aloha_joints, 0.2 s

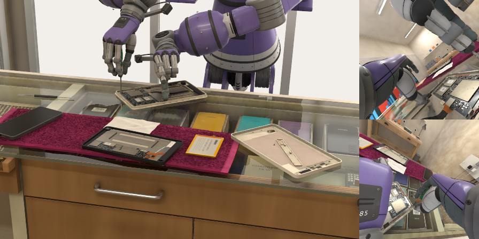R joints 116 55 -87 108 48 -80 77, 591 -242 65, 12 -2 -99, 93 -35 11, 14, tips 15 32 125, 24 61 125, 7 61 126, -10 41 64. L joints 111 -11 -111 70 7 -95 105, 645 -114 47, 72 25 -64, -64 -8 -76, 46, tips 15 -6 123, 15 -90 124, 7 -44 74, -10 -40 66. Torso joints 421. Camera 1964 187 538, -90 -18 -39, -20 98 2
[1.940, -0.197, -1.936, 1.214, 0.119, -1.653, 1.833, 0.48, 0.015, -0.006, 0.123, 0.015, -0.090, 0.124, 0.007, -0.044, 0.074, -0.010, -0.040, 0.066, 2.022, 0.953, -1.511, 1.885, 0.846, -1.395, 1.346, 0.14, 0.015, 0.032, 0.125, 0.024, 0.061, 0.125, 0.007, 0.061, 0.126, -0.010, 0.041, 0.064, 0.421]

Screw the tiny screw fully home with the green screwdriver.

[1.940, -0.200, -1.936, 1.209, 0.120, -1.650, 1.833, 0.53, 0.016, -0.002, 0.122, 0.015, -0.090, 0.124, 0.007, -0.043, 0.074, -0.010, -0.040, 0.066, 2.008, 1.074, -1.492, 1.851, 1.055, -1.047, 0.845, 0.14, 0.015, 0.032, 0.125, 0.024, 0.062, 0.125, 0.007, 0.061, 0.126, -0.010, 0.040, 0.065, 0.420]
